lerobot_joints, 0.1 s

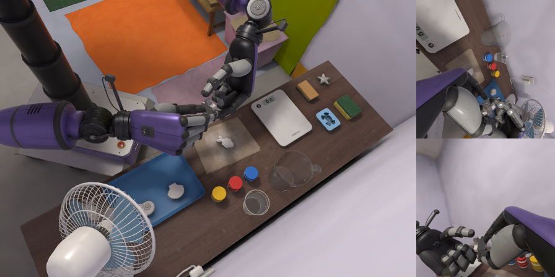R joints -12 11 -12 109 -14 -4 73, 724 -195 208, 67 64 -37, 72 -47 50, 13, tips 25 54 217, 27 107 219, 12 79 109, -18 75 98, -39 74 89. L joints 50 8 -56 55 101 -67 64, 733 -169 220, -54 -84 -1, -42 26 87, 45, tips 26 -33 218, 26 -131 219, 11 -77 129, -17 -71 115, -38 -68 104. Torso joints 676. Camera 741 -639 988, 1 41 -91, 97 21 10
{"right_j1.pos": -11.6, "right_j2.pos": 10.8, "right_j3.pos": -12.0, "right_j4.pos": 108.8, "right_j5.pos": -13.7, "right_j6.pos": -3.7, "right_j7.pos": 72.7, "right_grip.pos": 8, "right_thumb_x.pos": 25.1, "right_thumb_y.pos": 54.1, "right_thumb_z.pos": 217.4, "right_index_x.pos": 27.0, "right_index_y.pos": 107.2, "right_index_z.pos": 219.2, "right_middle_x.pos": 11.8, "right_middle_y.pos": 78.8, "right_middle_z.pos": 109.1, "right_ring_x.pos": -17.9, "right_ring_y.pos": 75.1, "right_ring_z.pos": 98.0, "right_little_x.pos": -39.1, "right_little_y.pos": 73.6, "right_little_z.pos": 88.8, "left_j1.pos": 50.3, "left_j2.pos": 8.0, "left_j3.pos": -56.3, "left_j4.pos": 55.4, "left_j5.pos": 100.6, "left_j6.pos": -66.8, "left_j7.pos": 63.7, "left_grip.pos": 27, "left_thumb_x.pos": 26.2, "left_thumb_y.pos": -32.9, "left_thumb_z.pos": 217.7, "left_index_x.pos": 26.4, "left_index_y.pos": -131.1, "left_index_z.pos": 219.2, "left_middle_x.pos": 11.1, "left_middle_y.pos": -76.5, "left_middle_z.pos": 129.5, "left_ring_x.pos": -16.9, "left_ring_y.pos": -70.7, "left_ring_z.pos": 115.2, "left_little_x.pos": -37.5, "left_little_y.pos": -68.5, "left_little_z.pos": 104.2, "t1.pos": 676.3}

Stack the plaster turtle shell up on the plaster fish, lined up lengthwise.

{"right_j1.pos": -11.7, "right_j2.pos": 10.8, "right_j3.pos": -12.0, "right_j4.pos": 108.8, "right_j5.pos": -13.7, "right_j6.pos": -3.7, "right_j7.pos": 72.7, "right_grip.pos": 0, "right_thumb_x.pos": 26.0, "right_thumb_y.pos": 67.1, "right_thumb_z.pos": 214.4, "right_index_x.pos": 28.8, "right_index_y.pos": 95.3, "right_index_z.pos": 216.2, "right_middle_x.pos": 11.7, "right_middle_y.pos": 78.7, "right_middle_z.pos": 109.8, "right_ring_x.pos": -17.9, "right_ring_y.pos": 75.3, "right_ring_z.pos": 97.6, "right_little_x.pos": -38.4, "right_little_y.pos": 73.5, "right_little_z.pos": 88.7, "left_j1.pos": 50.3, "left_j2.pos": 8.0, "left_j3.pos": -56.3, "left_j4.pos": 55.2, "left_j5.pos": 100.7, "left_j6.pos": -66.9, "left_j7.pos": 63.5, "left_grip.pos": 26, "left_thumb_x.pos": 26.2, "left_thumb_y.pos": -35.4, "left_thumb_z.pos": 217.7, "left_index_x.pos": 26.4, "left_index_y.pos": -128.9, "left_index_z.pos": 219.2, "left_middle_x.pos": 11.1, "left_middle_y.pos": -76.6, "left_middle_z.pos": 129.7, "left_ring_x.pos": -17.0, "left_ring_y.pos": -70.8, "left_ring_z.pos": 115.1, "left_little_x.pos": -36.4, "left_little_y.pos": -67.9, "left_little_z.pos": 104.6, "t1.pos": 676.3}
